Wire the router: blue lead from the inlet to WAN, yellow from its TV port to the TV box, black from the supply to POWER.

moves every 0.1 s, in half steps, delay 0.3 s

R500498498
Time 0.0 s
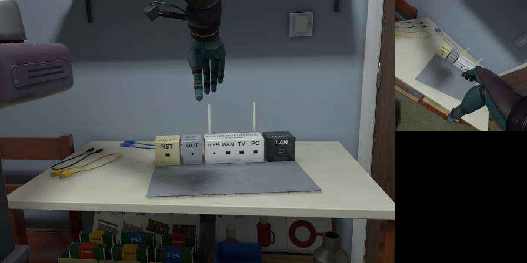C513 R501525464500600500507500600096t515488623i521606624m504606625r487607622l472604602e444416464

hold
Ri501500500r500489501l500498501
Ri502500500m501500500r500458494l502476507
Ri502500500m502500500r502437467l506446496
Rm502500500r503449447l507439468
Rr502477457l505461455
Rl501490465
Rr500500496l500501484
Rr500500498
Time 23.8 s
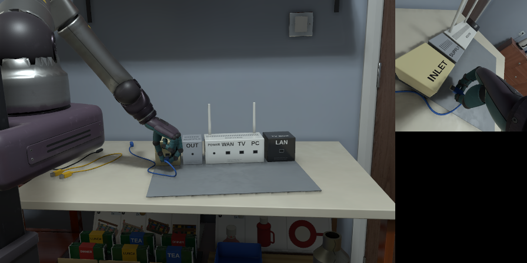C513 R474583528494600504600506507010t515534624i523559626m507558625r490543556l478542551e404461489

R500498526500502506500
R501498522501502510500e542488505
R503498518500502504500e524494504
R499498514500500494500
R495498508501500486500
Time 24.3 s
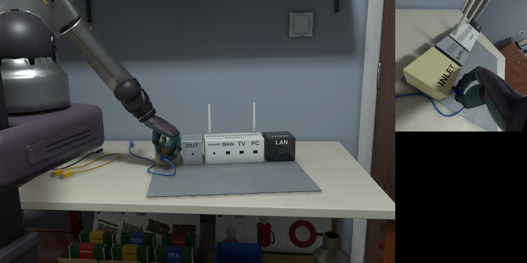C513 R473583533492600503600508505010t515534624i523559626m507558625r490543556l478542551e407461490

R493496509503500484500
R495498508502500494500
R499498508502500504500
R499498508503500508500t507527489m498486492
R499496508
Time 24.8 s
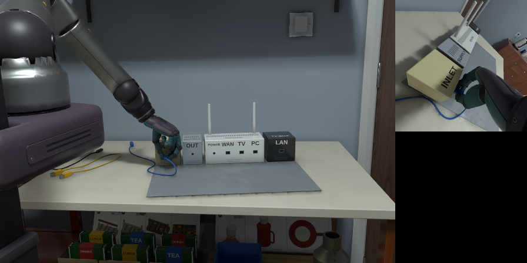C513 R473583534498600502600502504009t514534624i523559625m507559625r490543556l478542551e403464490

hold
hold
Rm501487493
hold
R498496506
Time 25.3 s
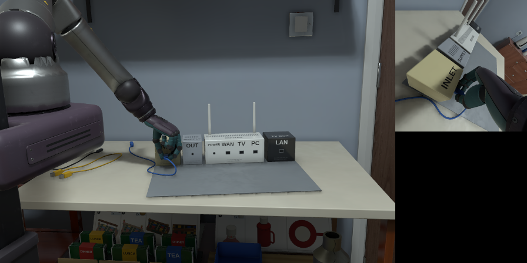C513 R473583534495600503600505504009t513534624i522559625m504558624r490543556l478542551e405463491

R498488498502496500500
R497476482502492500500
R499464452504486498500
R502458416504482498500
R508468383504478496500
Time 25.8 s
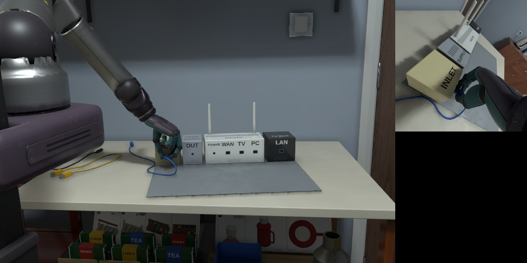C513 R473582534495600503600505505009t515534625i523559626m506558624r490543556l478542551e405461490

R509484367504476496500
R507512365504474496500
R506536375504474496500
R505546401504478498500
R503548430504484498500
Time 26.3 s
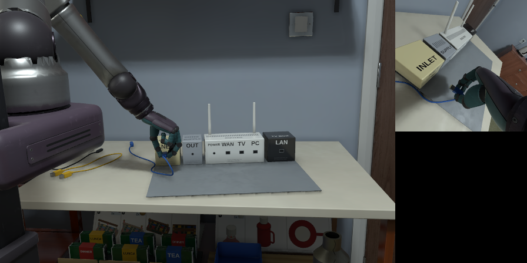C513 R474577514497600505598502520009t516534625i523559626m506558624r490543556l478542551e400454484

R503544460
R503542480t503527489i498484493m499488495
R501534492
R502528496
hold
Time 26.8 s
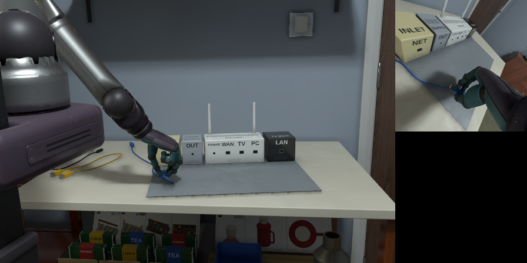C513 R474587500498600507595500530009t516534625i523559625m505558624r490543556l478542551e396466489

hold
hold
hold
Rt502521493i499488496m501491496
Rt501507498i500496499m500497499
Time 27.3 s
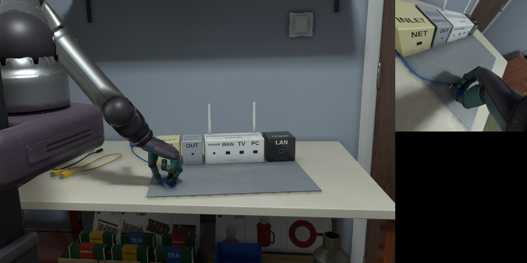C513 R474590500498600507595500530009t516534625i523559625m505558625r490543556l478542551e396470490

Rt500499500i500501500m500501500
Rt500497500i499503500m499503500
Rt500496500i500505500m499505500
Rt500492499i500509499m500510500r500500503l500499502
Rt500494499i500506499m501507500r500499504l501498505
Rt500497500i500503500r500498507l500499504
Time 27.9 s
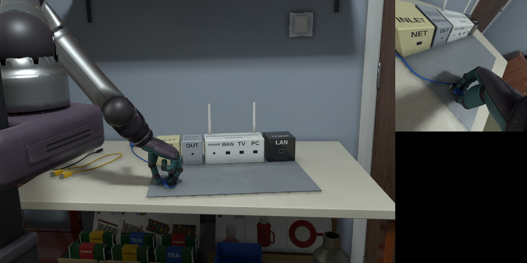C513 R474590500498600507595500530015t516531625i523561626m505560625r490543556l478542551e396470490

Rr500499504
Rm501500500r500501503l500500502
Rr500500502
Rr500500502
Rl501500502
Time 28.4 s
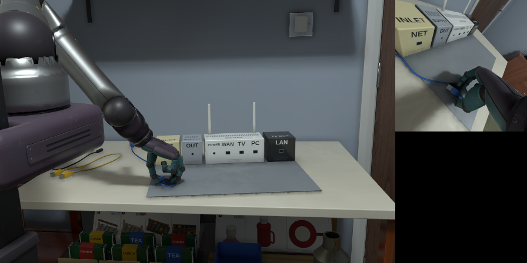C513 R474590500498600507595500530028t515525625i523568625m506568625r490541563l478540556e396470490

R500490498r500500502
R502478496
R503460490500502500500r500499501l500499501
R505452484500504500500e501452480
R507462480
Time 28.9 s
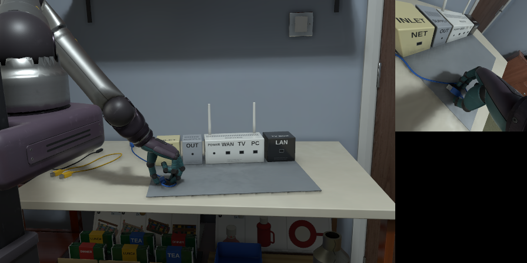C513 R474588500498600507595500530028t516525625i523568625m506568625r490541566l479540559e396469490

R505482480
R505494484500502500500
hold
hold
hold
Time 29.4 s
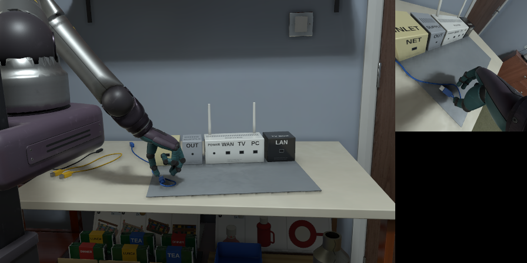C513 R475583497498600507596500528028t516525625i523568625m506568625r490540566l478539559e396463488

hold
R496504504500506500500t500504499i500498500m500499500
R493510513500510500500t500509498i500496499m500497499r500500498l501501499
R486518525500518500500t500504499i500499500m500499500r501500500l501500500
R484524529500522500500t499499500r500500501
R486528523500520500500r500500501
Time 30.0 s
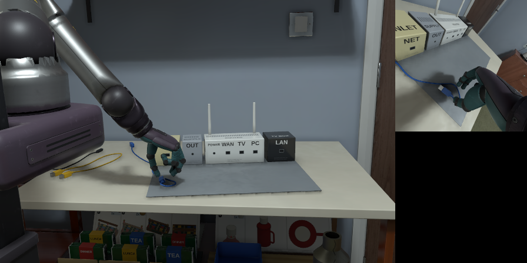C513 R475584497498600507597500526023t516529624i523566625m506567625r490540566l478539559e396463487

R491530511
R496526504
R500520500
R502512498
R502506498
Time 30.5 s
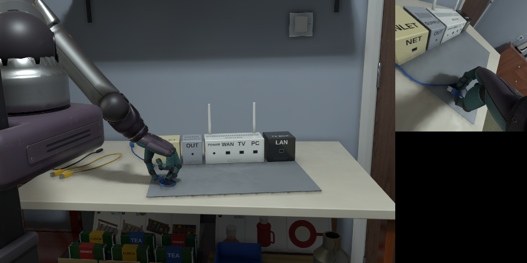C513 R472589502499600507599500515023t515528624i523566625m506567625r490540566l479539559e392468488

hold
hold
Rt500504501i500495500m500496501
hold
Rt500505500i500495500
Rt500506500i500495500m500495500
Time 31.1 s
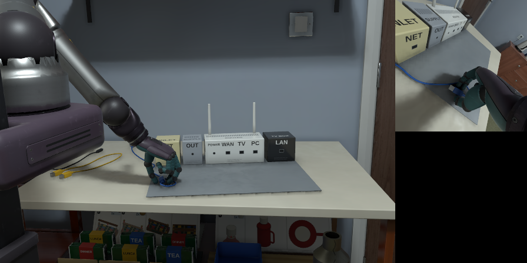C513 R472590502499600507599500515022t515528624i524565625m506566625r490540566l479539559e392470489

Rt500506500i500494500m500495500
Rt500500499i500499500m500495500
Rt501509497i499496498m500497498r500500499
Rt502517494i498492497m499494497r500500497l500500498
Rt503524491i498489496m499492496l501500497
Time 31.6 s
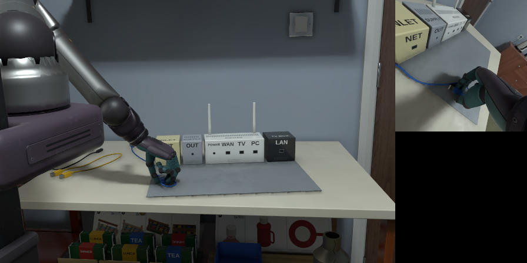C513 R472590502499600507599500515013t515532625i524560626m507561626r490540566l479539559e392469489

Rt502522492r500500497
Ri498488495r500500497l501501497
Rt502520493m500491496r500500497
Ri498488496r500500497l500500498
R500498498r500500497l500500498
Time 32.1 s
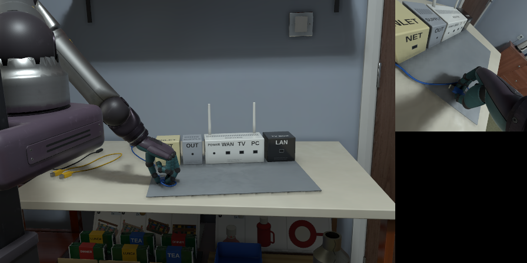C513 R472590502499600507599500515010t515535624i523560626m506560625r490540562l479539556e392470489

R500492498
R500480498m499491496r500501498l500501498
R502468498
R502456498
R502452498r499501498l500501499
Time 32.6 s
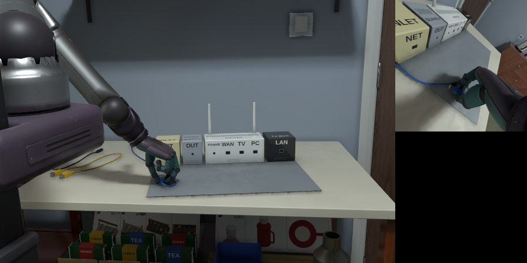C513 R472590502499600507599500515010t515535624i523559626m507560625r490540559l479540553e392469488

R500462498
R502476496
Rr500502499l500501499
R502496498
hold
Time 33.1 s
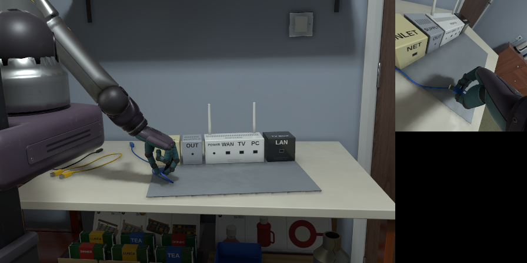C513 R472582502499600507599500515010t515535624i523560626m507560625r490541556l478541551e393461485

hold
R502496494500506502500t503525490i498486494m499488495
R503492488498514502500t503526489i498485494m499488494
R507486480496524504500t503527489m499487494
R508482475494530504500i497485494
R508484475494528504500
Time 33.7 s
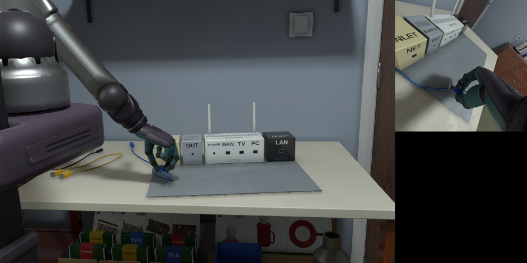C513 R472581501499600507599501512010t515535624i524559625m507560625r490543556l478542551e394459485

R507486482496522502500
R503492488
hold
hold
hold
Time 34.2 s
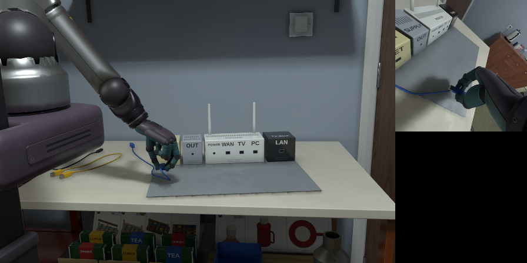C513 R473579497497600504600503496010t514535624i524559626m507560625r490543556l478542551e396455483

hold
R501500516
R501502540
R499510574
R499516600
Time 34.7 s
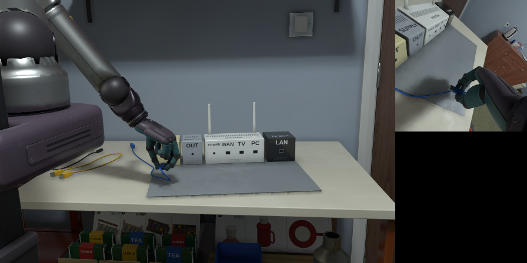C513 R473578498497600504600503495010t514535624i524559626m507560625r490543556l478542551e396455483

R498520616e514536525
R498520616502502498500e514540527
R497516604e514536523
R500510584e513530519
R498504564e511522513
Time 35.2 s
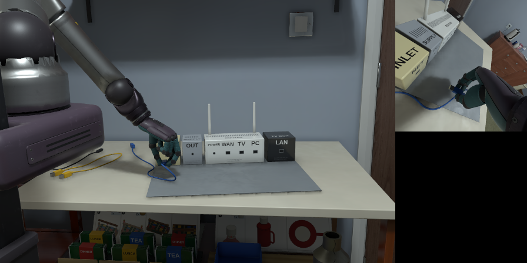C513 R473582517498600504600503495010t514535624i524559626m507560625r490543556l478542551e398461487

R499500548e511516511
R500498536e507512508
R500500528500498502500t505526489
R501500522500498506500
R503498518501500510500
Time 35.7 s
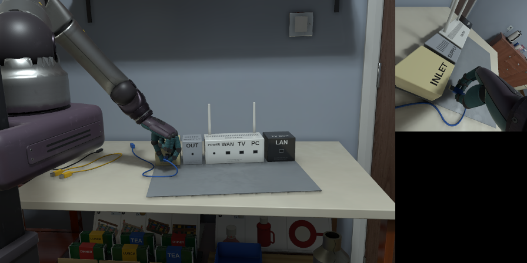C513 R473583531498600504600502494010t514535624i524559626m507560625r490543556l478542551e400465490

R503496516500500504500
R501496512502502496500
R497498508501502486500
R494498506501502484500
R496498506501500492500
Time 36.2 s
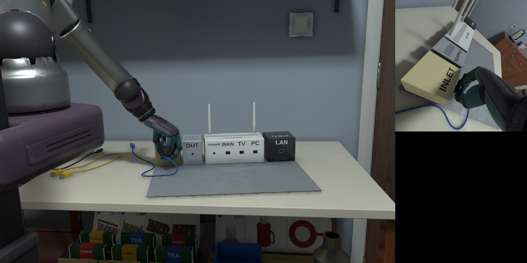C513 R473583534496600504600504494010t514535624i523559625m507560625r490543556l478542551e403465491

R500498506502500504500
hold
hold
R500496506502498504500
R498496506
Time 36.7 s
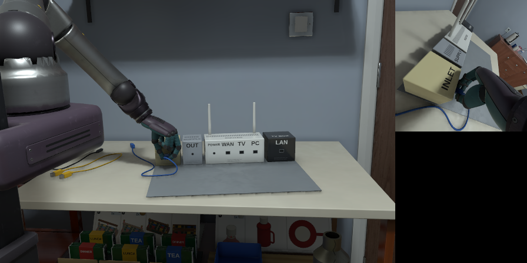C513 R473583534500600504600501493009t514535624i523559625m506560625r490543556l478542551e400467491

hold
hold
R500498500502498500500
R500498494
R501498486
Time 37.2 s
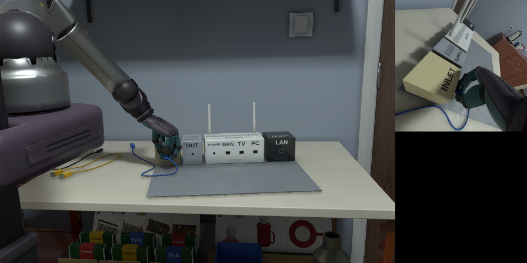C513 R473583534498600504600502493009t514535624i523559626m506560625r490543556l478542551e401466491

R500498476
R501498462
R503498456
R504498464
R503500478
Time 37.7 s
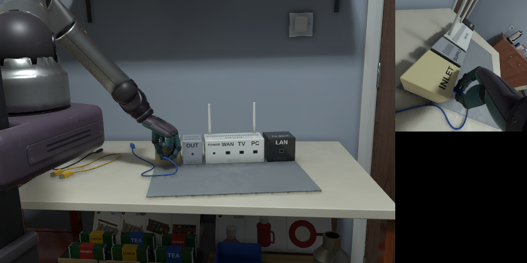C513 R473583531498600505600502494010t515535624i523559626m507560625r490543556l478542551e400465490

hold
hold
hold
hold
hold
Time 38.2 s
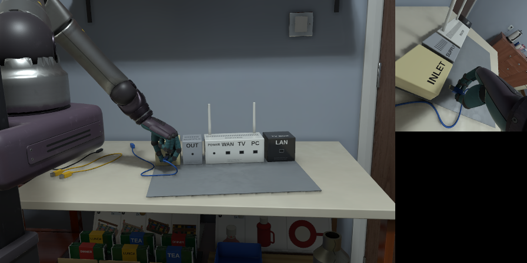C513 R473583527498600505600502494010t515535624i523559626m507560625r490543556l478542551e399464489

R498498506498496502500m499486493
R497496518496494502500
R498496526
R498498528496498502500
R500500526498500506500
R502498524499500510500
R503498518500500506500
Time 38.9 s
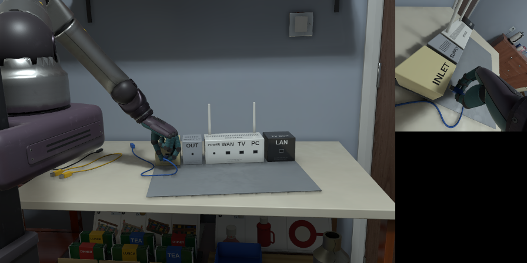C513 R472583531497600503600503496010t515535624i524559626m507560625r490543556l478542551e401464490

R499498512502500496500
R497498510501500486500
R493496509503500484500
R495498508501500492500
R499496510502500504500
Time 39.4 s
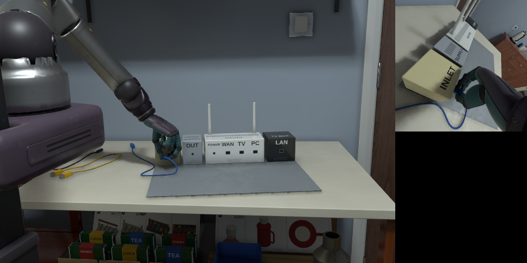C513 R472583534498600502600502496009t514535624i523559625m507560625r490543556l478542551e402465491

R501496510503500508500
hold
hold
hold
Rt507525490
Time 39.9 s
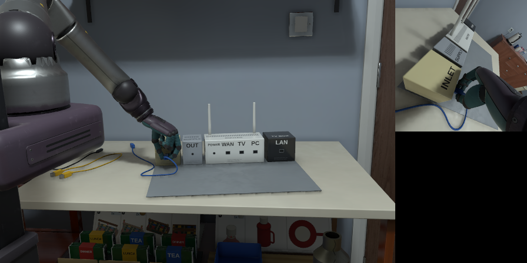C513 R473583534497600502600503495009t513536624i523559625m507561625r490543556l478542551e401466491

hold
R497498508
R498498502
R498498496502496500500
R499498488
R499498478
R502498466
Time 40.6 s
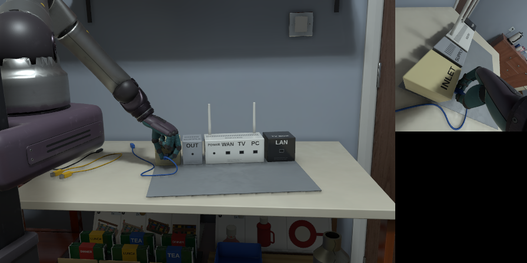C513 R472583534497600502600503496009t514535624i523559626m507560625r490543556l478542551e402465491

R503498456
R504498464
R501498478
hold
hold
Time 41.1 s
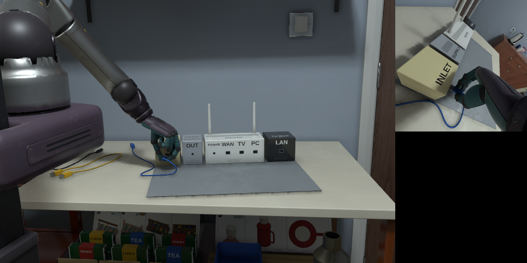C513 R472583528497600502600503497010t516535624i523559626m507559625r490543556l478542551e400464489

hold
R508500505500496506500
R515500515503492510500
R516500525
R510498527
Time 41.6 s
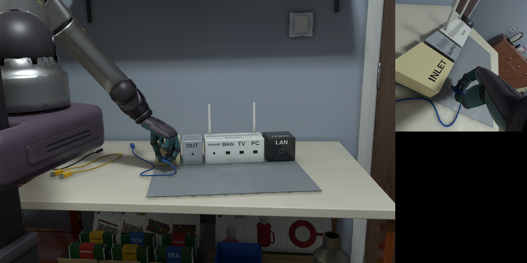C513 R472583527497600502600504497010t516535624i523559626m507559625r490543556l478542551e400463489

R504498526501498508500
R501498522501500510500
R501498518500500506500
R501498514500500496500
R497498508501500486500
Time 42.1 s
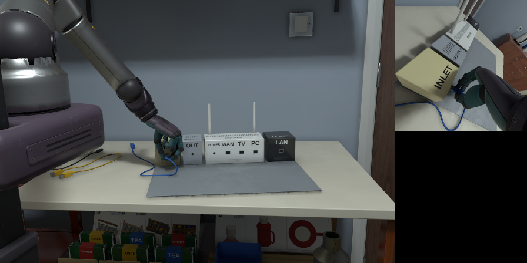C513 R474583533490599503599510501010t516535624i523559626m507559625r490543556l478542551e408461491

R495496508501500484500
R497498508501500492500
R499496508502500504500
R501496508503500508500
R501496508
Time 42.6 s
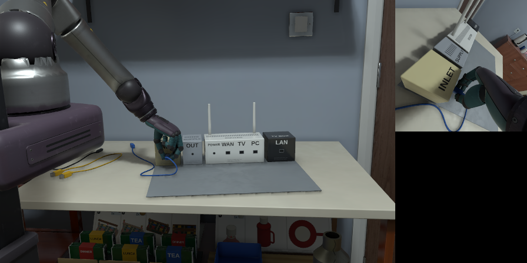C513 R474583534496600502600504500010t515535624i523559626m507559625r490543556l478542551e403465491

hold
hold
hold
R500486498504496500500
R499476482504492500500
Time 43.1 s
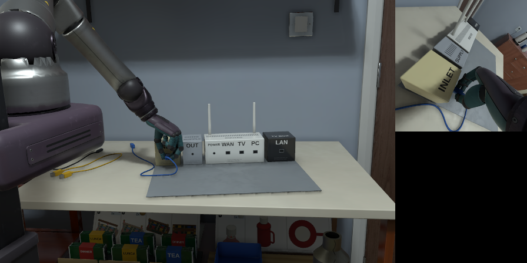C513 R474583534493600502600507499009t515535624i523559626m507559625r490543556l478542551e406463491

R499464450504486498500
R500458414504482496500
R502468384504478494500t503526490
R503484367504474494500
R503512367506474494500
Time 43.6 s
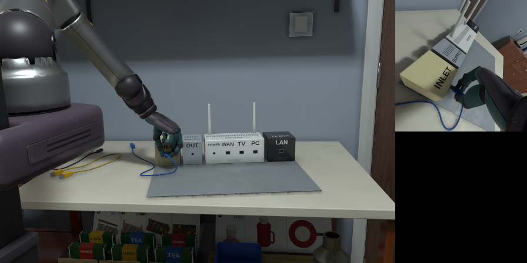C513 R474579528494600504600506506010t516535624i523559626m507559624r490543556l478542551e404457488

R504536375506474494500
R503546402504480494500
R501548430502484496500e474566526
R501544460e482562523
R501542478
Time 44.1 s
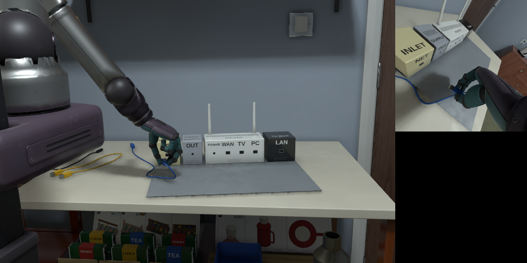C513 R474581504497600506597501523010t516535624i523559626m507559624r490543556l478542551e398458486

R501536490t502526489
R502528496
R502516498
hold
hold
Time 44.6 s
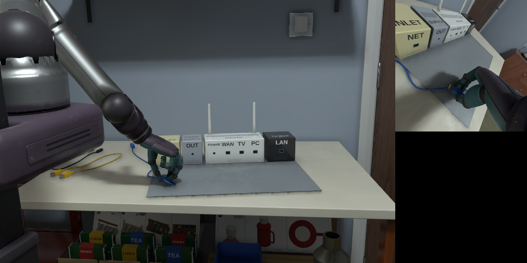C513 R474589499498600506596500527010t515535624i523559626m507559625r490543556l478542551e396468490

hold
Rt502520493i498488496m499490496
Rt501507498i500496499m499497499
Rt500499500i500501500m500501500
Rt500497500i500503500m500503500
Rt500495500i500505500m501505500
